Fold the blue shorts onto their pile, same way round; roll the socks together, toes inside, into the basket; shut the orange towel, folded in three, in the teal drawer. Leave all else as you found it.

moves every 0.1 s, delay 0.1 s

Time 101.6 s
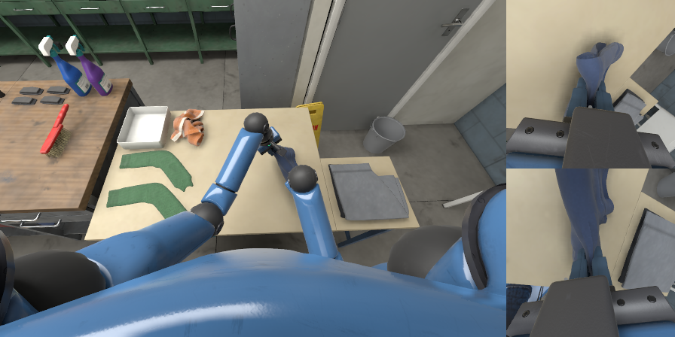C561 R546673331519591537579464549010e557651240 L523673367532593521579462549015e468639286

R504489511501489497500 L490489501502490498500
R504489511502489497500 L491489501502490498500
R503489510502489498500 L492489500501489498500
R502489510502490498500 L492489501501489499500
R502489511502490498500 L492489501502490499500
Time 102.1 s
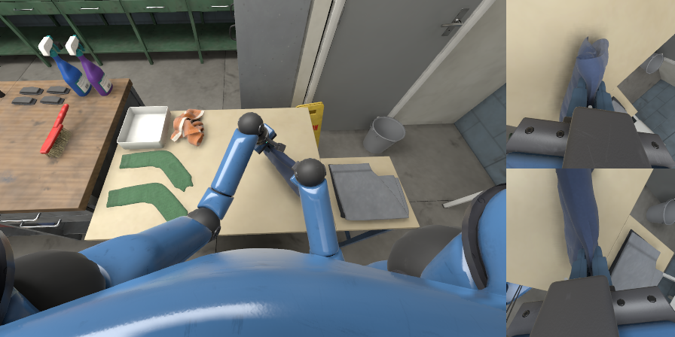C561 R548667337515589543566458563010e556652243 L518667367530591529566458563015e466641283

R502489512503490498500 L493488501503490498500
R502489512504490497500 L493488502504489498500
R501489512504489497500 L493489501504490498500
R501489513504490498500 L493489501504490498500
R501489514504490498500 L493488501504490498500
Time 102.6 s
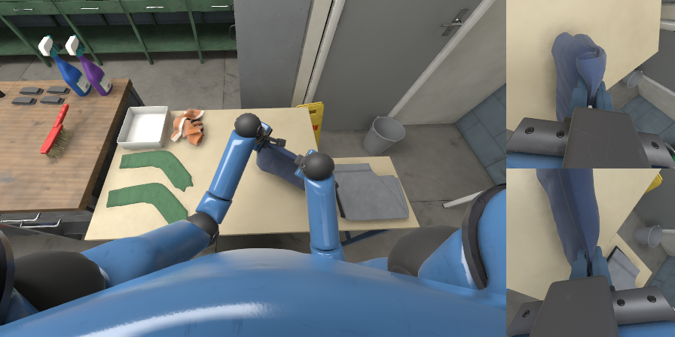C561 R549661344510586551550452572010e555652246 L513661368526588540551452572015e465642280

R501489515504490498500 L494489501504490498500
R501489514504490498500 L493489502504489498500
R500489515504490498500 L493489502504489498500
R499489515504489498500 L494489501504490498500
R500489516504489498500 L494489501504490498500
